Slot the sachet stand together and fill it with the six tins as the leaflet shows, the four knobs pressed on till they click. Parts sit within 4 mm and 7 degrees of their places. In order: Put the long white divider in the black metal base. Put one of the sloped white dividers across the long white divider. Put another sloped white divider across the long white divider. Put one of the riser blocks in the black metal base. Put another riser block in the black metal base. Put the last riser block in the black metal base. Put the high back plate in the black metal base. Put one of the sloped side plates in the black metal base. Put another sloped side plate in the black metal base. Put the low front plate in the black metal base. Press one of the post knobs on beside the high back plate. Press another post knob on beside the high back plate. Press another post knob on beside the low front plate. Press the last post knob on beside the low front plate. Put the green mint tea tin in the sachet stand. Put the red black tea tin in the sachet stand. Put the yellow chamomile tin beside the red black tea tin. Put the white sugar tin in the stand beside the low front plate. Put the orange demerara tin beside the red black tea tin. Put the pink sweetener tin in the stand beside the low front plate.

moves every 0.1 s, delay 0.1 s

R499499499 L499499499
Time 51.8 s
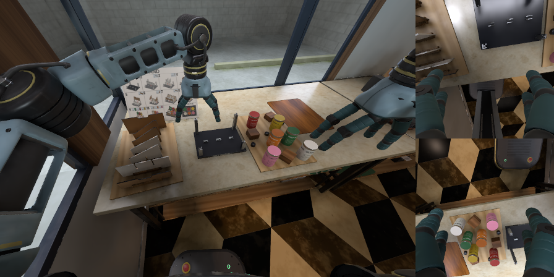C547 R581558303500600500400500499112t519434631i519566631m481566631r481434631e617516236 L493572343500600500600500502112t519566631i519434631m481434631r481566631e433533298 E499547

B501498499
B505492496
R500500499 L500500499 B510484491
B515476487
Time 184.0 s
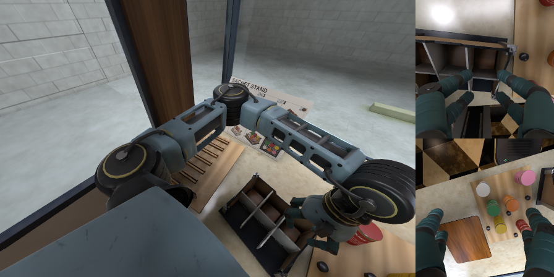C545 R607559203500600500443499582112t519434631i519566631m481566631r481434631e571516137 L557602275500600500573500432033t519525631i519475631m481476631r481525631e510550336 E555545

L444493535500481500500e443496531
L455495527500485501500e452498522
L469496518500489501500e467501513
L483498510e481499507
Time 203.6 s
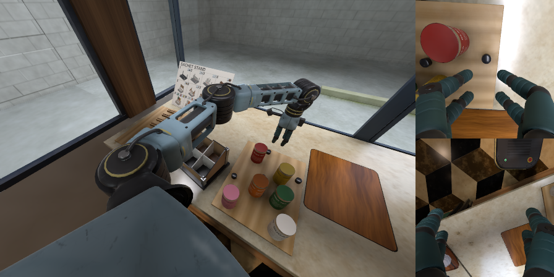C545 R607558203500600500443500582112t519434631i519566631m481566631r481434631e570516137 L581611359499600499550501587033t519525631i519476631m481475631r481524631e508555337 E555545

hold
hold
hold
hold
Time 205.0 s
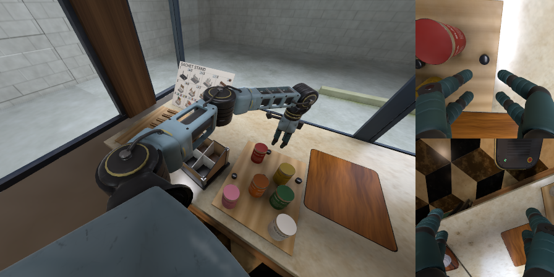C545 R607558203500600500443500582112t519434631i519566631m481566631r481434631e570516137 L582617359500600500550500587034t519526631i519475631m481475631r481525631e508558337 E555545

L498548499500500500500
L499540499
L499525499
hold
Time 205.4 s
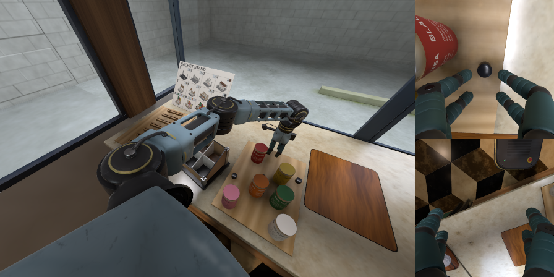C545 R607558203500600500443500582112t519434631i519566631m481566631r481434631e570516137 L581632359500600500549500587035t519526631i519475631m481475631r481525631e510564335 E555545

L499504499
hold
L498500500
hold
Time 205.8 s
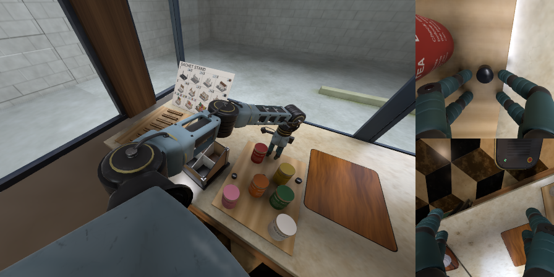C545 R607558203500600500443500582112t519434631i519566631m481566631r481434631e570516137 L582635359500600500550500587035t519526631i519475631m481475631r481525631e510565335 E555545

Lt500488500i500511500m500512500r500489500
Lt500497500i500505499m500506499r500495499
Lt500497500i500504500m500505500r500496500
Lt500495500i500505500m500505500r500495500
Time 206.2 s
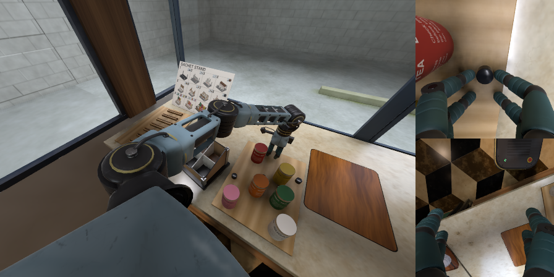C545 R607558203500600500443500582112t519434631i519566631m481566631r481434631e570516137 L581635359500600500550500587023t519520631i519480631m481481631r481519631e510565335 E555545

Lt500495500m500505500r500496500
Lt500497500i500505500r500495500
Lt500497499i500507498m500505498r500496499
Lt500492496i500514494m500511495r500489495
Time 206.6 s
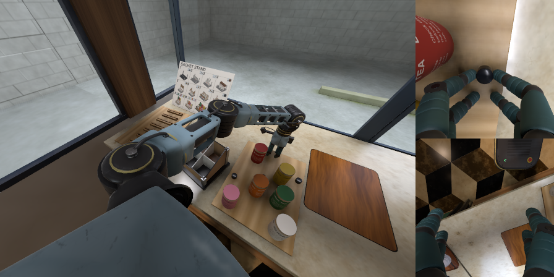C545 R607558203500600500443500582112t519434631i519566631m481566631r481434631e570516137 L581635359500600500550500587020t519518632i519482632m481486631r481515631e510565335 E555545

Lt500487494i500520491m500517492r500484492
hold
Lt500486496i500520492r500491496
Li500520491
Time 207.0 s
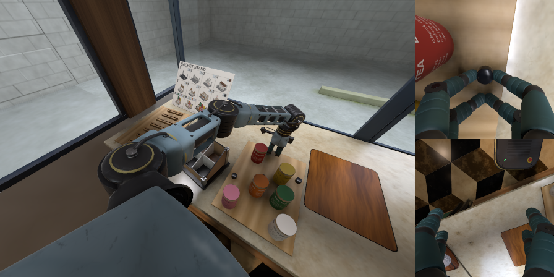C545 R607558203500600500443500582112t519434631i519566631m481566631r481434631e570516137 L581635359500600500550500587018t519517630i519483631m481495627r481507627e510565335 E555545

hold
hold
hold
L499485500
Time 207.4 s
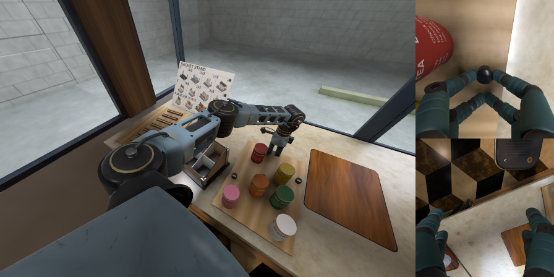C545 R607558203500600500443500582112t519434631i519566631m481566631r481434631e570516137 L581635359500600500550500587018t519517631i519483631m481495627r481507627e510565335 E555545

L499470500t500488495i500519492m500507497r500493497
L496449500500501500500
L489437501500502500500
L471436505500508500500
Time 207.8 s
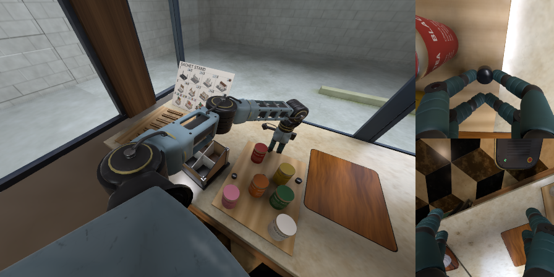C545 R607558203500600500443500582112t519434631i519566631m481566631r481434631e570516137 L581624359500600500550500587018t519517631i519483631m481495627r481507627e507559338 E555545

L451444509500514501500t500487495i500520491m500508496r500492496
L433460513499519501500
L421475515499522501500
L415486516499524501500e420493515
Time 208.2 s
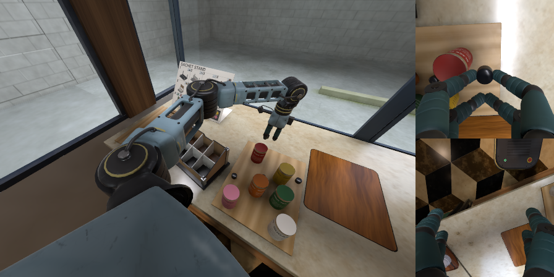C545 R607558203500600500443500582112t519434631i519566631m481566631r481434631e570516137 L565606362501600501563499578018t519517631i519483631m481495627r481507627e486553347 E555545

L413491516499525501500
L413493515499526502500
L413493515499526502500
L413493515499526501500
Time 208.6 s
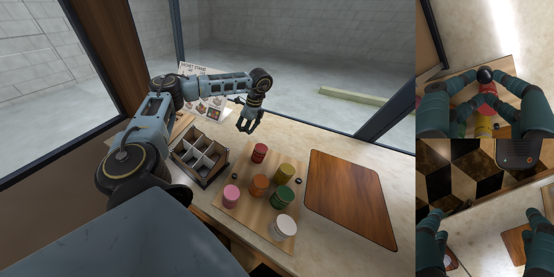C545 R607558203500600500443500582112t519434631i519566631m481566631r481434631e571516137 L538603368501600501583499556018t519517631i519483631m481495627r481507627e460552348 E555545

L413493516499525501500
L413493516499525501500
L414493515500525501500
L418493514500524501500
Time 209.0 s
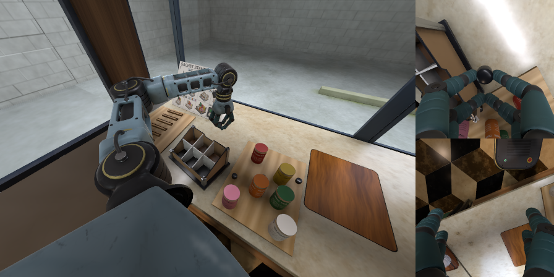C545 R607558203500600500443500582112t519434631i519566631m481566631r481434631e571516137 L509601373501600501595499530018t519517631i519483631m481495627r481507627e437553340 E555545

L425494513500522502500
L441500510500518502500
L458505507500512501500
L476506504500507501500
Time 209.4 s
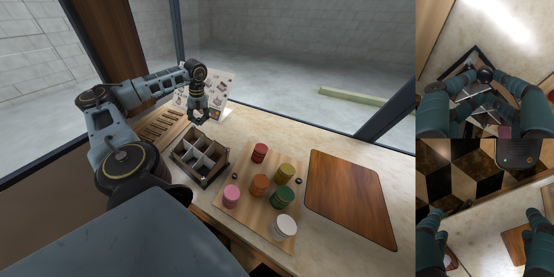C545 R607558203500600500443500582112t519434631i519566631m481566631r481434631e571516137 L487600378501600501600499507018t519517631i519483631m481495627r481507627e425554331 E555545

hold
L496501500
hold
hold
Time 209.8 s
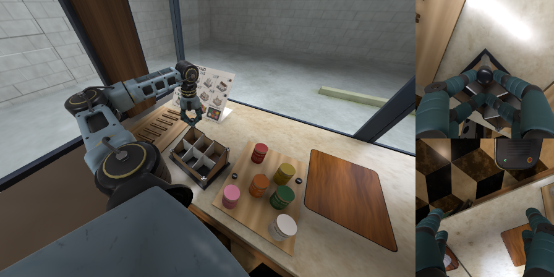C545 R607558203500600500443500582112t519434631i519566631m481566631r481434631e571515137 L482601379500600501600500503018t519517631i519483631m481495627r481507627e423554330 E555545

hold
hold
hold
L500499498
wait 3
L500503498t500485494i500525489m500512494r500488494
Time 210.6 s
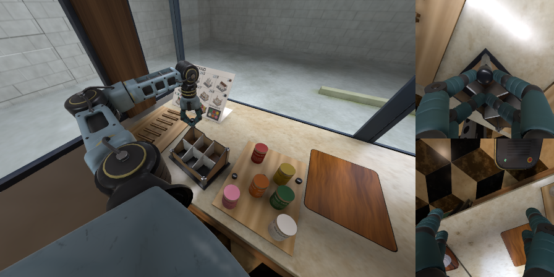C545 R607558203500600500443500582112t519434631i519566631m481566631r481434631e571516137 L482601378500600501600500503018t519517631i519483631m481495627r481507627e423554330 E555545

L501506498t500479490i500533481m500520487r500479488
L501509498t500478489i500534480m500521486r500478486
L501509498t500477490i500535480m500522486
L500509498t500478490
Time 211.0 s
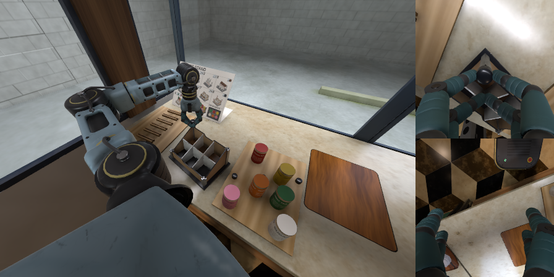C545 R607558203500600500443500582112t519434631i519566631m481566631r481434631e571515137 L483604378500600501600500503017t519516630i519483631m481495627r481506627e423554330 E555545

L500509498
hold
L500503499
hold
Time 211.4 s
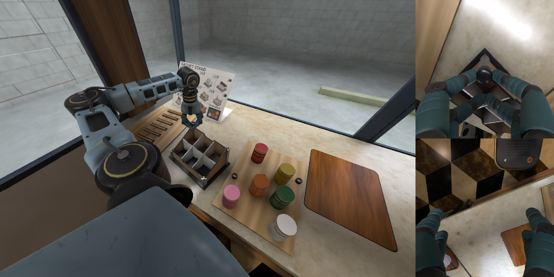C545 R607558203500600500443500582112t519434631i519566631m481566631r481434631e571516137 L483606378500600501600500503017t519516630i519483631m481495627r481506627e423554330 E555545

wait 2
L499502499
L499504499
L499506499
L499507499
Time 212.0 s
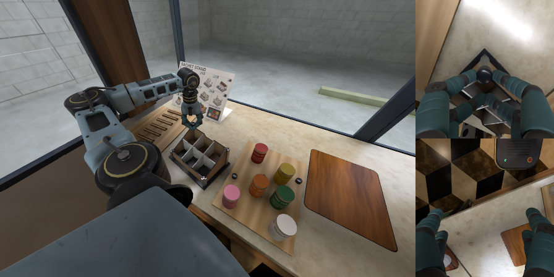C545 R607558203500600500443500582112t519434631i519566631m481566631r481434631e571516137 L483607378500600501600500503017t519516630i519483631m481495627r481506627e423554330 E555545

L499509499
L499510499499500500500
hold
L499507499
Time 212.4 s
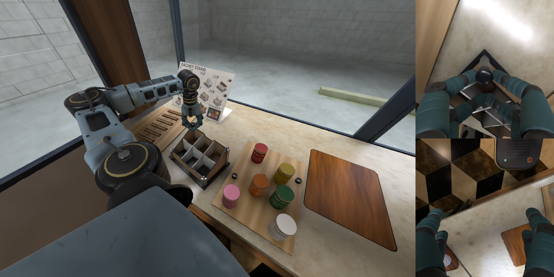C545 R607558203500600500443500582112t519434631i519566631m481566631r481434631e571516137 L483608378500600501600500503016t519516630i519483631m481495627r481506627e423554330 E555545

hold
hold
hold
L499501499
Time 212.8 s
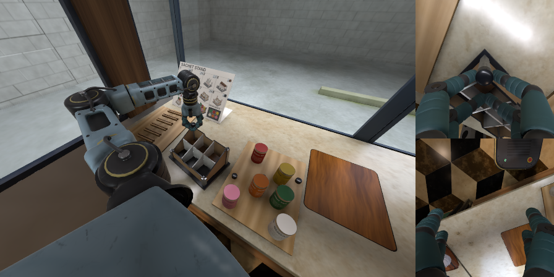C545 R607558203500600500443500582112t519434631i519566631m481566631r481434631e571516137 L483609378500600501600500503016t519516630i519484631m481496627r481506627e423554330 E555545

L499496499
L499496499
L499496499
hold
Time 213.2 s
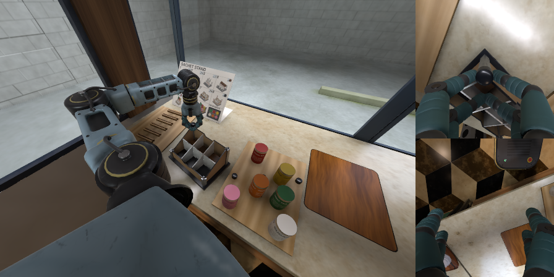C545 R607558203500600500443500582112t519434631i519566631m481566631r481434631e571515137 L483608378500600500600500503016t519516630i519484631m481495627r481506627e423554330 E555545

hold
Li500535479
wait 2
L499498499t500489496i500519492m500512494r500489494
L499499499t500499500i500499500m500501500r500501500
Lt500502500i500498500m500498500r500502500
L500497499t500504500i500496500m500496500r500504500
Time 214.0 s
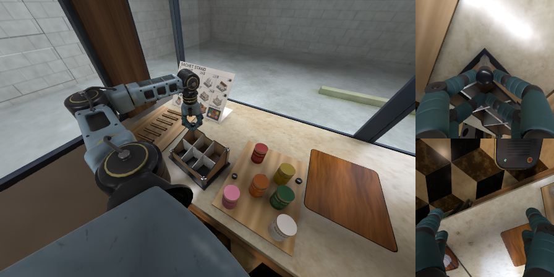C545 R607558203500600500443500582112t519434631i519566631m481566631r481434631e571516137 L483608378500600500600500503019t519518631i519482631m481495628r481507628e423554330 E555545

L502486498t500508499i500492499m500487501r500511501
L508475495500499500500t500509500i500492500m500485503r500513503
L527474485500495500500t500505500i500495500m500486503r500513503
L548479474500492500500t500501501m500490502r500509502
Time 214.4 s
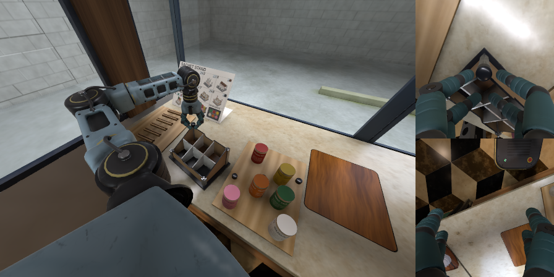C545 R607558203500600500443500582112t519434631i519566631m481566631r481434631e571516137 L485603377500600500600500504035t519526630i519475631m481483629r481518629e425554331 E555545

L565486466500489500500
L573490461500487500500
L577492460500486500500r500502500e550496530
Re501499499 L577493459500486500500r500502501e557493529
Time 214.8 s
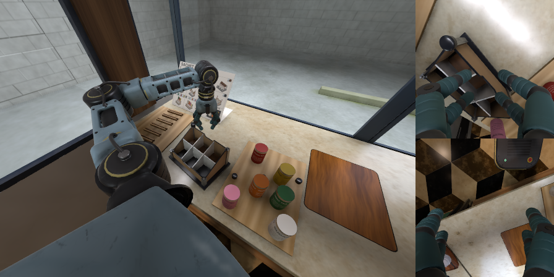C545 R607558203500600500443500582112t519434631i519566631m481566631r481434631e571515137 L506598366500600500599500516035t519526631i519474631m481476631r481524630e437553340 E555545

L578495459500487499500m500499500
L578497459500487499500
L578500459500486499500
L578503459500486499500
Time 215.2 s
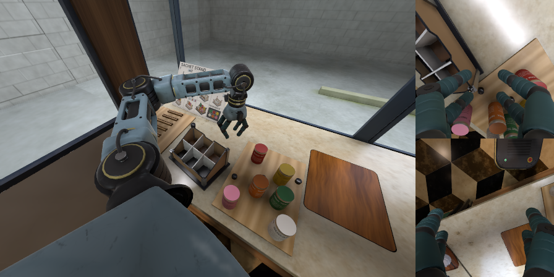C545 R607559203500600500443500582112t519434631i519566631m481566631r481434631e571516137 L532598353499600501595501531035t519526631i519474631m481475631r481526631e460551348 E555545

L578506459500486499500e578495501
L578509459500487499500
L577512459500487498500
L577514459501487498500
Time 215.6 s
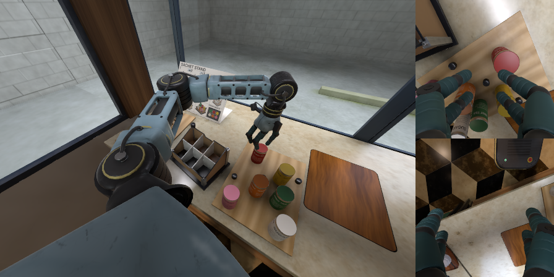C545 R607558203500600500443500582112t519434631i519566631m481566631r481434631e571516137 L558599340498600500589501546035t519526631i519474631m481475631r481526631e486550347 E555545

L577516460501486498500
L576517461501486498500
L573517462500487498500
L566516465500489498500
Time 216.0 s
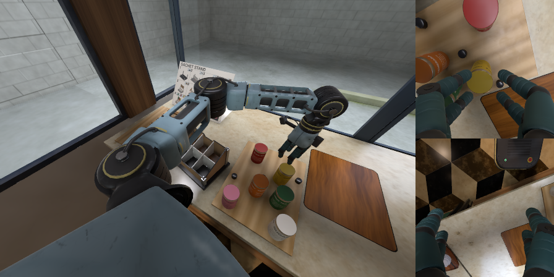C545 R607558203500600500443500582112t519434631i519566631m481566631r481434631e570516137 L583604326498600500580501560035t519526631i519474631m481475631r481526631e511551335 E555545

L549519474501491498500
L531520484
L515516493501497498500
L506509498
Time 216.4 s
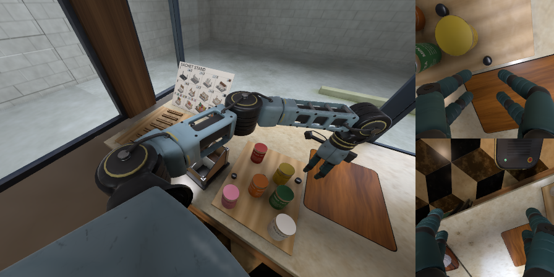C545 R607558203500600500443500582112t519434631i519566631m481566631r481434631e570516137 L599611318499600500574501567035t519526631i519474631m481475631r481526631e523554323 E555545

hold
hold
hold
hold
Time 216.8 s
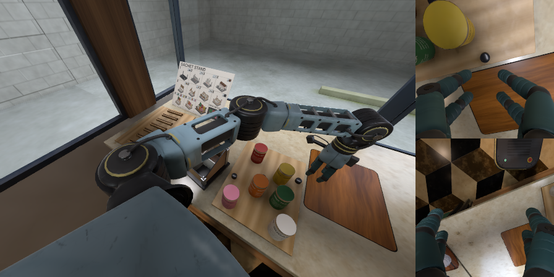C545 R607558203500600500443500582112t519434631i519566631m481566631r481434631e570516137 L601612317500600500574500567035t519526631i519474631m481475631r481526631e524555323 E555545

hold
L498499501
L497499502
hold
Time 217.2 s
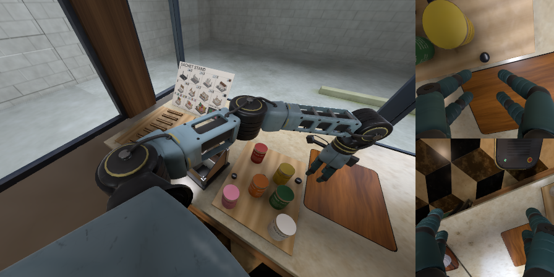C545 R607558203500600500443500582112t519434631i519566631m481566631r481434631e570516137 L601612318500600500574500567035t519526631i519474631m481475631r481526631e524555323 E555545

L498500502
hold
hold
hold
L498513500
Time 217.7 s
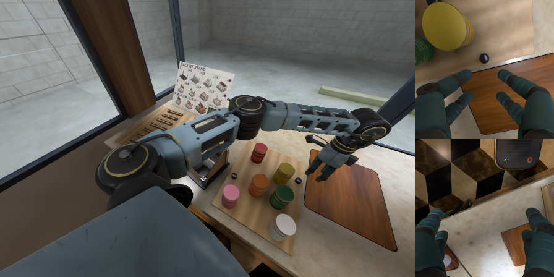C545 R607558203500600500443500582112t519434631i519566631m481566631r481434631e570516137 L600612318500600500574500567035t519526631i519474631m481475631r481526631e524555323 E555545

L497528500
L497542500
L497549500
L497547500
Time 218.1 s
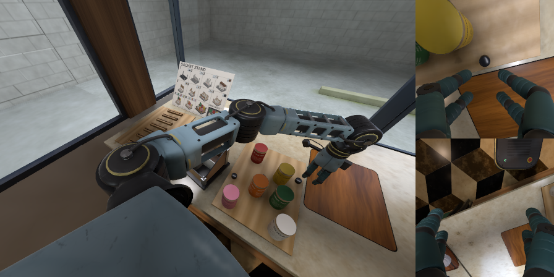C545 R607558203500600500443500582112t519434631i519566631m481566631r481434631e570516137 L600622318500600500574500567035t519526631i519474631m481475631r481526631e524560322 E555545

L498540500
L498525500
L498512500
hold
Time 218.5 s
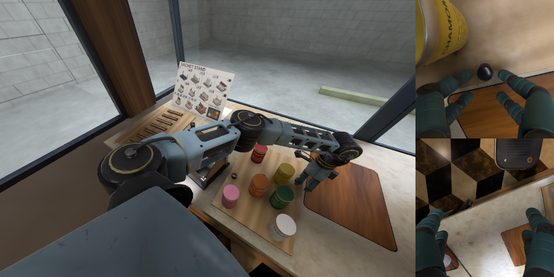C545 R607558203500600500443500582112t519434631i519566631m481566631r481434631e570516137 L600634318499600500574500567035t519526631i519474631m481475631r481526631e524565321 E555545

hold
hold
Lt500493500i500506500m500505500r500493500
Lt500497500i500502500m500501500r500497499
